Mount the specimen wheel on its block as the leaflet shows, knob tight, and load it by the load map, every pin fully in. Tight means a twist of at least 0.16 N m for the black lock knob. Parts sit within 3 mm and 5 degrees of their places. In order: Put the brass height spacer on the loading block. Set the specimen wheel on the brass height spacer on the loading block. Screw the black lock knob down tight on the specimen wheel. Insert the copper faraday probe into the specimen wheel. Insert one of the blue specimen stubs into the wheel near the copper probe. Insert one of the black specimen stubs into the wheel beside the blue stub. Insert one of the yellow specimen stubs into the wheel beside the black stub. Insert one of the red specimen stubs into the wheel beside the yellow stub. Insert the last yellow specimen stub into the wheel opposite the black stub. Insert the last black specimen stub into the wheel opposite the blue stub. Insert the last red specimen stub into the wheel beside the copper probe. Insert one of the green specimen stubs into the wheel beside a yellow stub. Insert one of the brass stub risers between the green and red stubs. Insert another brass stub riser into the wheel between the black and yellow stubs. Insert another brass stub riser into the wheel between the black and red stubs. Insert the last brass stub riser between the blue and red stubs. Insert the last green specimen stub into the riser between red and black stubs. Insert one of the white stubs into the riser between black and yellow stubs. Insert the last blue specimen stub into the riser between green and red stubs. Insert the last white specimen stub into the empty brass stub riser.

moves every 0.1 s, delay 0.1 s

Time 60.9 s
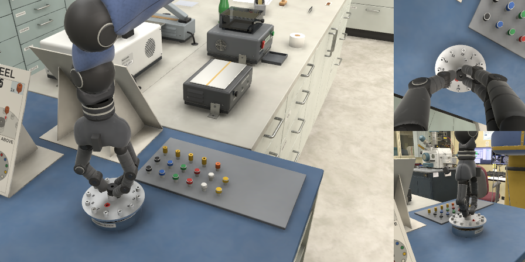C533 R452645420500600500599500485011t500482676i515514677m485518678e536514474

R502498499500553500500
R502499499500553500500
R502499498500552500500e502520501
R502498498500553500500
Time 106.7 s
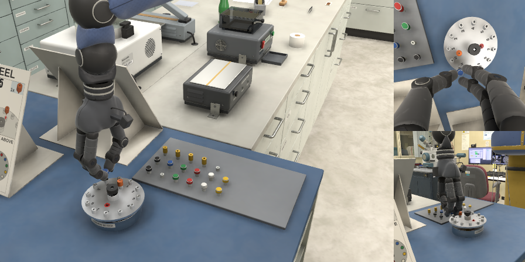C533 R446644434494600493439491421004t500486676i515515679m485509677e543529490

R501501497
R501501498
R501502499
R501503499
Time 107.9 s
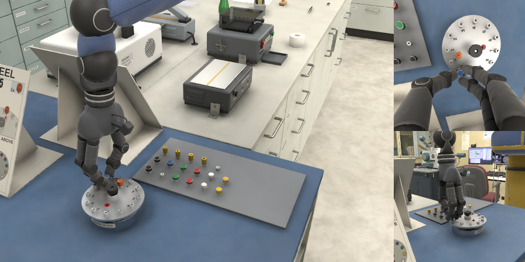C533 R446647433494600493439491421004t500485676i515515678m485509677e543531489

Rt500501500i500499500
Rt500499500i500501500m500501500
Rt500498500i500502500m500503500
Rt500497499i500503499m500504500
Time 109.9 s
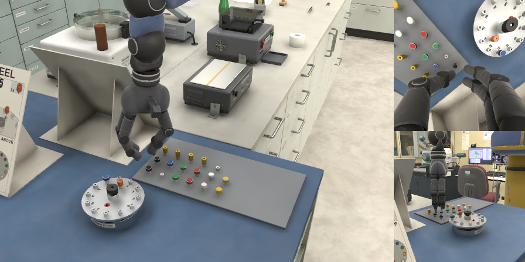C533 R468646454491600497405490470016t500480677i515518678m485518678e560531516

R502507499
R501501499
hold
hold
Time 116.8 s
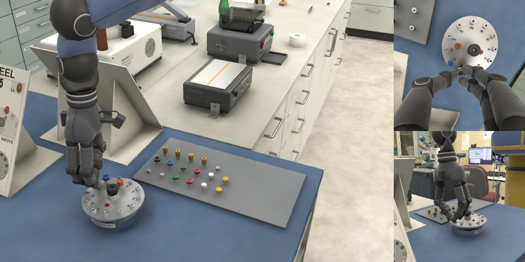C533 R440646428498600490483490402004t500486676i515515678m485509677e537524476

R502502499
hold
hold
hold
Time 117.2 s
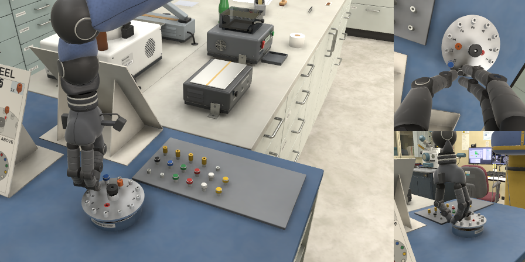C533 R440647428498600490483490402004t500486676i515515678m485509677e538525476

Rt500502500i500497499
Rt500501500i500499500
Rt500498500i500502500m500502500
Rt500497500i500503500m500503500
Rt500496499i500504499m500505500
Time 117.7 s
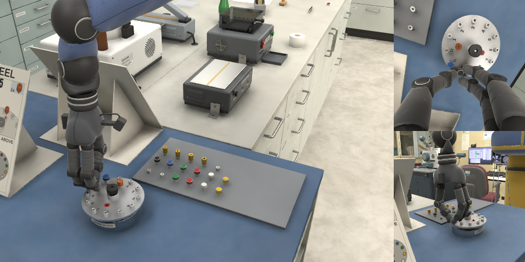C533 R440647428498600490483490402005t500485677i515516679m485509677e538525476

Ri500503500
Rt500498500i500501500m500506501
Ri500499500m500505501
R501496498
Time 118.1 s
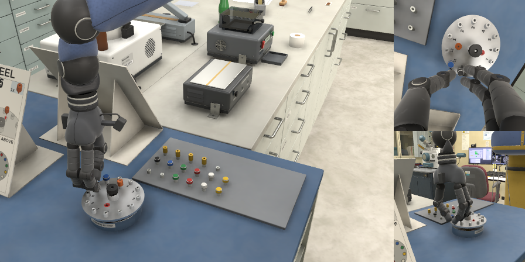C533 R440647428498600490483490402013t500481676i515519678m485514677e538525476

R501491498
R504484499500499500500
R511477500500498500500m500501500
R525477501500496500500
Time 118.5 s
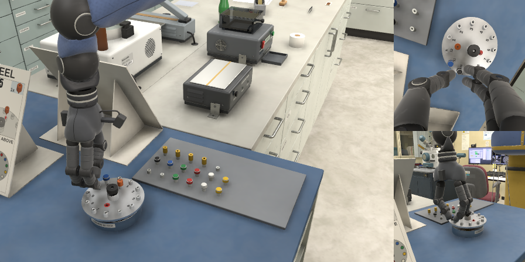C533 R441644428498600490484490402015t500480677i515518678m485517678e538523477

R545483502500495499500e515486538
R560492503500494499500e520490546
R568496503500493499500e524494548
R570501502500492499500e525498544
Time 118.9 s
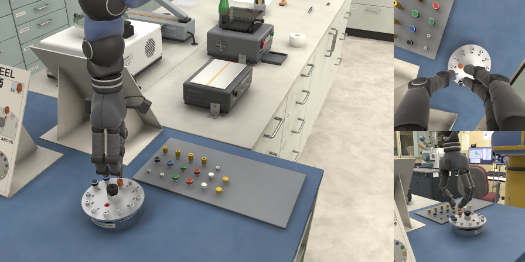C533 R457638429498600491491491401016t500480677i515518678m485518678e545516494

R571505501499491499500e524500541
R570508501499492499500
R569513502500492498500
R563517502500493498500
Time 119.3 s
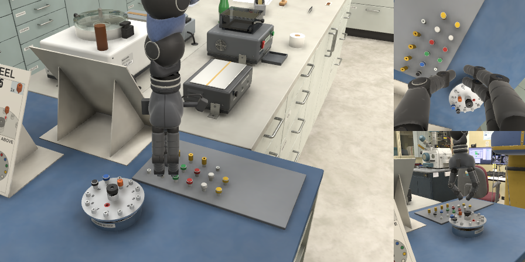C533 R486639431498600490502491400016t500480677i515518678m485518678e556515513

R552519502500494498500
R537519501e512512514
R518515500e504509504
R506511498500499499500
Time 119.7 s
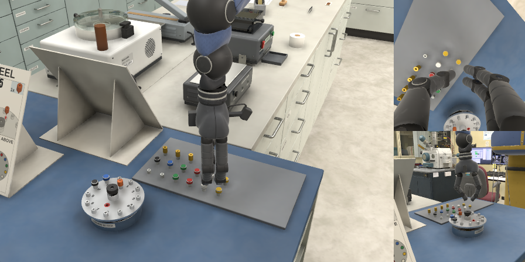C533 R508647432500600491510491401016t500480677i515518678m485518678e563519522

hold
R502502499
hold
hold
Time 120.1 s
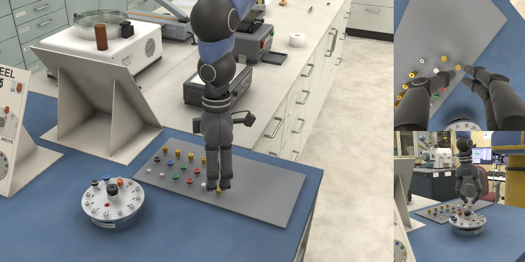C533 R509650432501600491511491401016t500480677i515518678m485518678e563521522

hold
hold
hold
hold
hold
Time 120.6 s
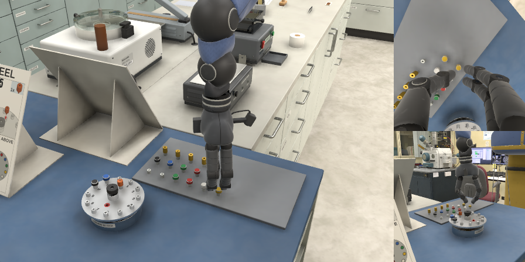C533 R509650432501600491511491401016t500480677i515518678m485518678e563521522

R501502499
R501506500
R501510500
R501511499
R502510499
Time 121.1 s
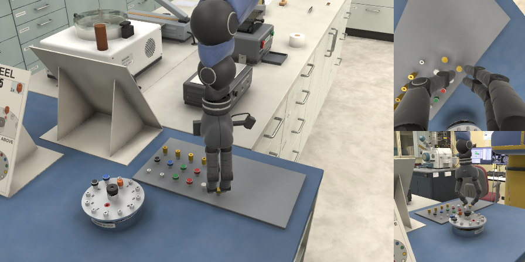C533 R509653432501600491511491401016t500480677i515518678m485518678e563523522

R501508499
R501505499
R500502498
hold
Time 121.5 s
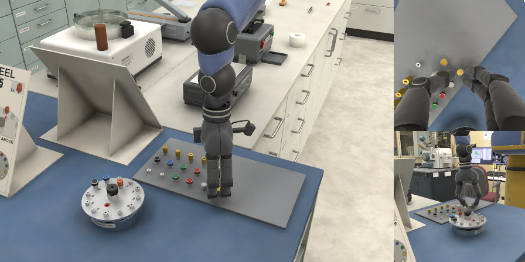C533 R510657432501600491511491401016t500480677i515518678m485518678e563526521

hold
hold
Rt500505500i500495500m500495500
hold
Rt500505500i500495500m500495500
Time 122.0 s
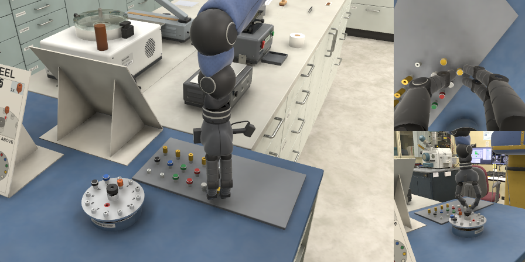C533 R510657432501600491511491401011t500483677i515516678m485516678e563526521

Rt500501500i500499500m500495500
Rm500495500
R501499499t500500499i500500499m500495500
Rt500503499i500497499m500500499
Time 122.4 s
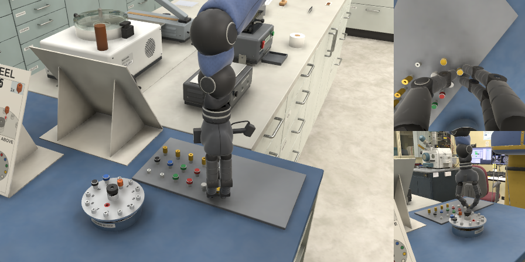C533 R509657432501600491511491401007t500484677i515516679m485510678e563526521

Rt500505499i500496499m500499499
Rt500505499
Ri500496499
hold
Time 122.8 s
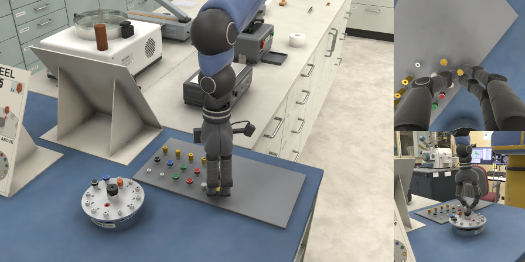C533 R510657432501600491511491401004t500485677i515516679m485509677e563526521

hold
R501495498
R501489498
R500482499
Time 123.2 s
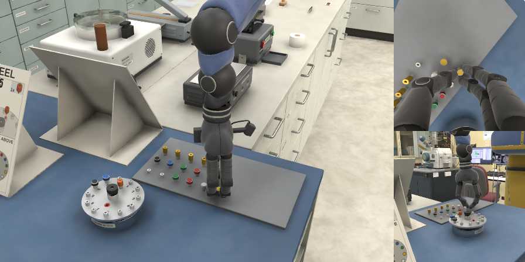C533 R510656432501600491511491401004t500485677i515516679m485509677e563526521

R497477498e501485503
R483474496500498500500e493484493
R465473493500496500500e486483484
R449475490500494500500e478483473
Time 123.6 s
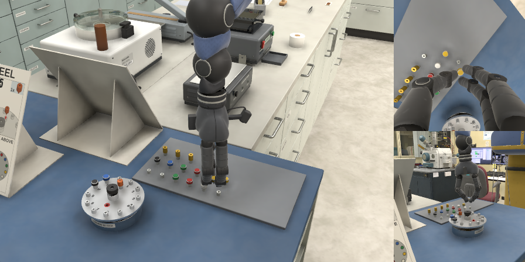C533 R505647432501600490513490401004t500486677i515516679m485509677e562520521

R441478488500493500500e473487466
R435479488501493500500e470488458
R435485488501493500500e470492452
R435491488500493501500e471497448
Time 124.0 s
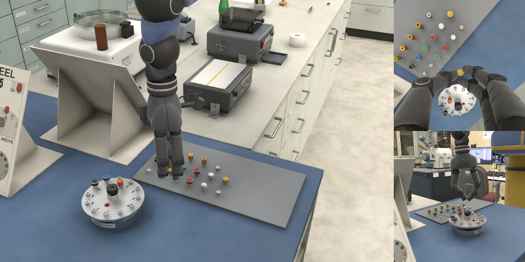C533 R479638427503600490523490403004t500486677i515516679m485508677e552513507

R436495488500493501500
R436498488501493501500
R439502488501493502500
R448506490501494502500
